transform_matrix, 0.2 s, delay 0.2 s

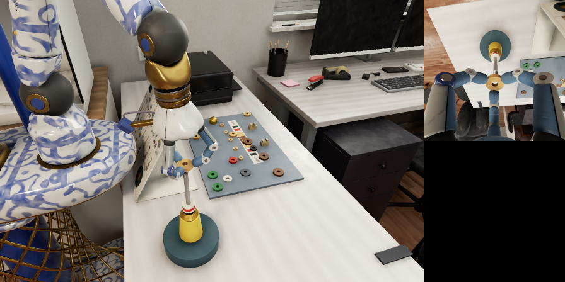R 338 -259 255, 6 -1 -100, 59 81 2, 27, tips 0 -22 131, 19 10 132, -19 10 132. Base. Camera 284 -670 607, 21 79 -57, 96 -27 -1
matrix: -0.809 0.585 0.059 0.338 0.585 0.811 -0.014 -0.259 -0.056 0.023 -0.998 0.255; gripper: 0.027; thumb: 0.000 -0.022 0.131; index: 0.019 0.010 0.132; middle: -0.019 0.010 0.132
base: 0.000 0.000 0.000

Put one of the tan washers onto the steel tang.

matrix: -0.809 0.585 0.061 0.338 0.586 0.811 -0.016 -0.258 -0.059 0.023 -0.998 0.223; gripper: 0.012; thumb: 0.000 -0.020 0.130; index: 0.014 0.008 0.129; middle: -0.015 0.008 0.129
